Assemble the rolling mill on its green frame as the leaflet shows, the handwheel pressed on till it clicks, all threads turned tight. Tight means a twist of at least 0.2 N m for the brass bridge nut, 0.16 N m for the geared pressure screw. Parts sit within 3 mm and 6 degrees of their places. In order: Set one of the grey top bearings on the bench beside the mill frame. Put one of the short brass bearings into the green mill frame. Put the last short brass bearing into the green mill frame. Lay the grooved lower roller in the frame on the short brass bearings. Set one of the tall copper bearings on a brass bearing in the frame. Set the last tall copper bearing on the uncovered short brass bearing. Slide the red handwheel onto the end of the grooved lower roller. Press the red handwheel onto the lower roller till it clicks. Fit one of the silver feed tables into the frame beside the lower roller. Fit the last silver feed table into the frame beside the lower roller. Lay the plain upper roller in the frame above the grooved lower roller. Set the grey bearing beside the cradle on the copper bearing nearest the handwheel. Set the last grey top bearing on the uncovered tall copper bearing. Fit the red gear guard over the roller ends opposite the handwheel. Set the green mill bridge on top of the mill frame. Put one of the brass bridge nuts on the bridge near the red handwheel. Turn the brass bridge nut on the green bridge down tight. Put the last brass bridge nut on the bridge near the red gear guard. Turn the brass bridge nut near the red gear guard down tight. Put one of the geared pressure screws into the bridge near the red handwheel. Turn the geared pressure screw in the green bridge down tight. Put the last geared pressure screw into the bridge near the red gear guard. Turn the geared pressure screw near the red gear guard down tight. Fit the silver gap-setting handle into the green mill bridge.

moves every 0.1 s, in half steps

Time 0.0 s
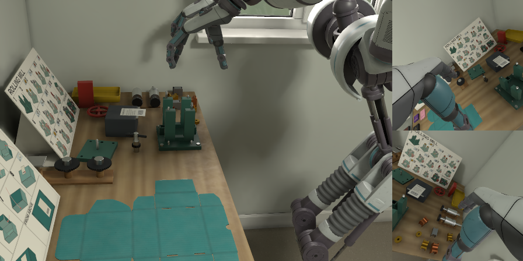C527 R498607659499600500400499504119t521486652i530630654m506630655e604513732 L503590537500600500600500496119t521513652i530370654m506370654e593510442

hold
Ri499500500m500498500
Ri497500500m500476498
Ri494500500m501446482
Ri493500499m502435454
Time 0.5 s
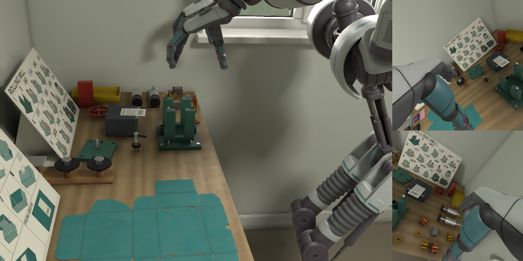C527 R498607659499600500400499504108t521486652i527630653m506600650e604513732 L503590537500600500600500496119t521513652i530370654m506370654e593510442

Rm502454449
Rm502481465
hold
Rm500499492
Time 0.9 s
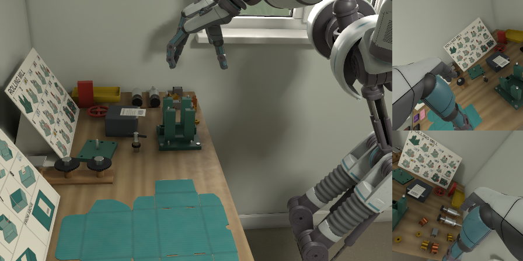C527 R498607659499600500400499504083t521486652i522626654m508554598e604513732 L503590537500600500600500496119t521513652i530370654m506370654e593510442

hold
B500501501
B500504502
B500507504
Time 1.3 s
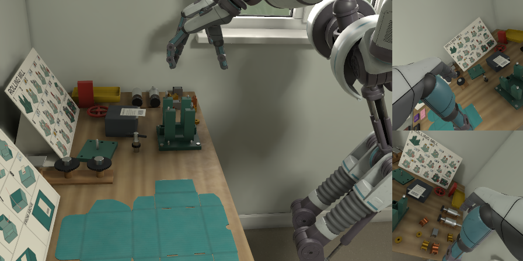C527 R497608658499600500400499503083t521486652i522626654m508554593e604513731 L503590537500600499600500496119t521513652i530370654m506370654e594510441

B500511507
B500515510
B500518511
B500521513
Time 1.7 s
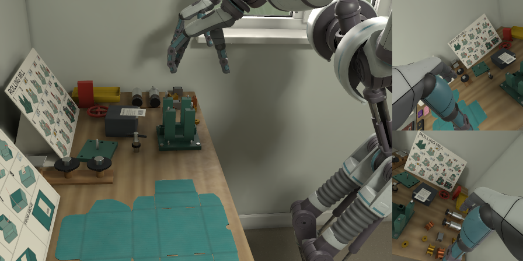C527 R495608648499600500400499501083t521486652i522626654m508554593e600513724 L505590527500600499600500499119t521513652i530370654m506370654e597510434

B499524515
B499527517
B499529519
B499531520
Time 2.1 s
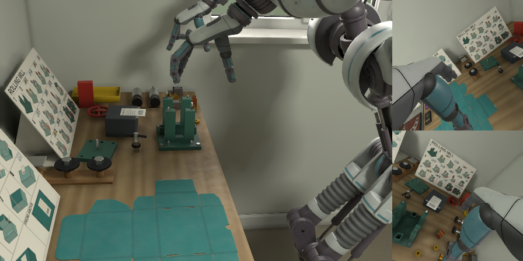C527 R492608629499600500400499495083t521486652i522626654m508554593e593513710 L508590508500600499600500504119t521513652i530370654m506370654e605510420

B499533521
B500535522
B500537523
B499538524
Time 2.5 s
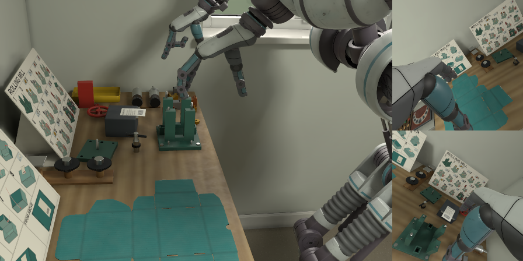C527 R489608603499600500401499489083t521486652i522626654m508554593e584513691 L513590484500600500599500511119t521513652i530370654m506370654e616510403

B499538525
B499538525
B499538524
B499538524
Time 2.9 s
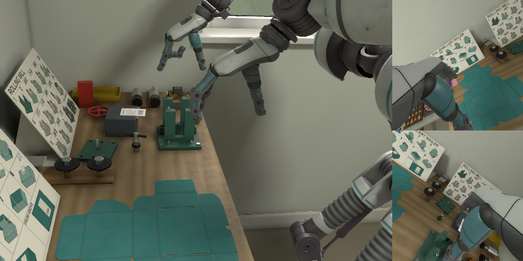C527 R489607574499600500402499481083t521486652i522626654m508554593e576513669 L521590457500600500598500518119t521513652i530370654m506370654e630510384

B499537524
B499536523
B499535522
B499534521
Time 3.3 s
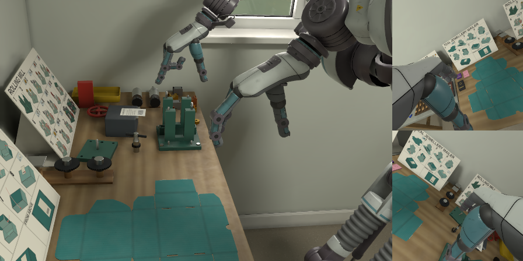C527 R490607547499600500403499474083t521486652i522626654m508554593e571513648 L531590432500600500597500525119t521513652i530370654m506370654e645510368

B499531520
B500528518
B500526516
B500524515
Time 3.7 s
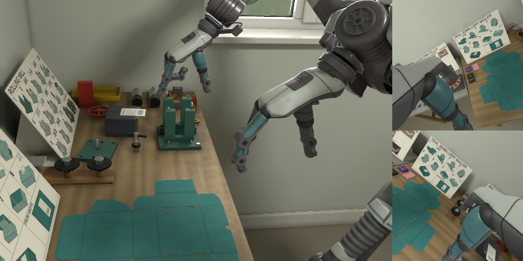C527 R492607525499600500405499469083t521486652i522626654m508554593e567513631 L539590413500600500595501531119t521513652i530370654m506370654e657510355

B499520513
B499517511
B500514508
B500510506
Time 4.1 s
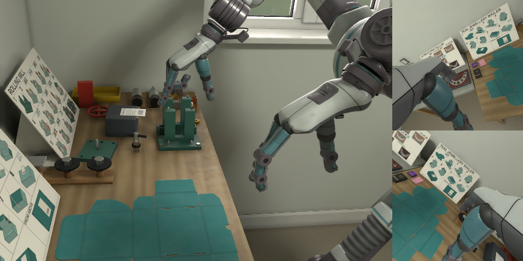C527 R495607512499600500406499466083t521486652i522626654m508554593e566513620 L545590402500600500594501534119t521513652i530370654m506370654e665510348

B500506504
hold
hold
hold
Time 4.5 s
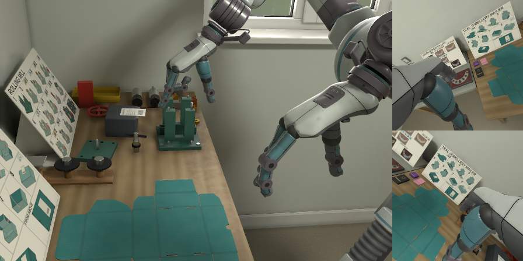C527 R495607510499600500406499465083t521486652i522626654m508554593e565513618 L546590400500600500594500534119t521513652i530370654m506370654e666510346

hold
hold
hold
R499504517t500502501i500497501
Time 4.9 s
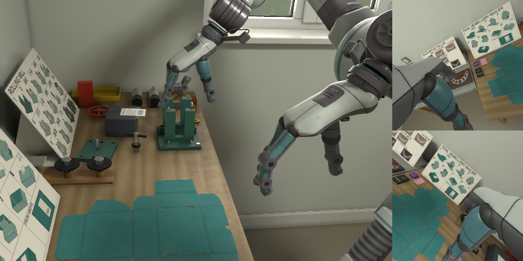C527 R495607510499600500406499465083t521486652i522626654m508554593e565513618 L546590400500600499594500534119t521513652i530370654m506370654e666510347

R498510537t500506501i500493500
R496514556501500502500t500509501i500491500
R494516569503502500500t500511501i500491499
R493520583503502500500t500511501i500491500
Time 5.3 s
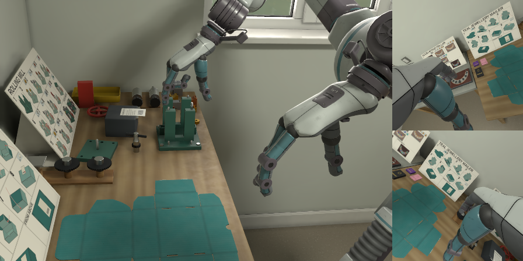C527 R494610521499600500406499466068t521496654i522615655m508554593e570521628 L546590400500600500594500534119t521513652i530370654m506370654e666511346

R494522593504502502500t500506499i500490500
R495526597504502502500t500504498i500490500e555560563
R494526599507502502500t500506499i500490500e565498531
R493526604507502502500t500509500i500495500e572462512
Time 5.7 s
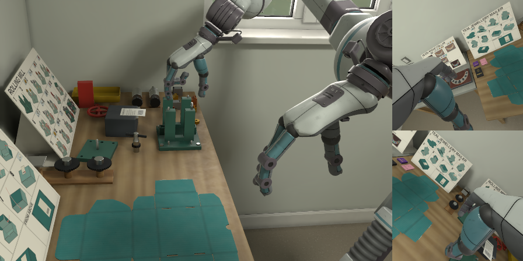C527 R493616542498600503406499466053t522505653i522602655m508554593e582531641 L546590400500600500594500534119t521513652i530370654m506370654e666511346

R493526613510504502500t499510500i499495500e572468512
R492530621511504504500t500511500e567478510
R492530624511504504500t500503500i500496500m500500499
R492530624513506502500t501512499i502485498m500500497
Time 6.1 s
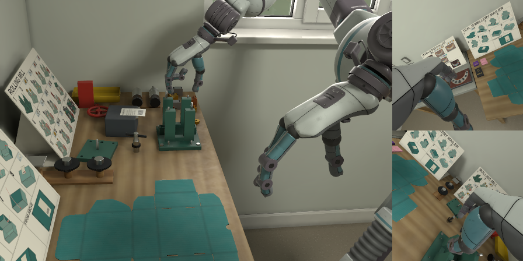C527 R491622568496599509405499469039t521516653i521597655m508554593e598526643 L546590400500600500594500534119t521513652i530370654m506370654e666511346

R491532623513506502500t500501500i500499500m501500500
R491532620514506504500t500503500i500501500m500500501
R492530619515506505500t500498501i499507501
R491530620517506504500
